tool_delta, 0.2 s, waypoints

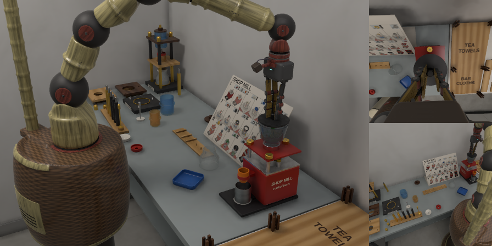R 284 585 1298, 0 100 0, 45 0 -89, 20. Camera 907, -1 43 90, 100 2 0

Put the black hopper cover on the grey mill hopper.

R500500506500500500492
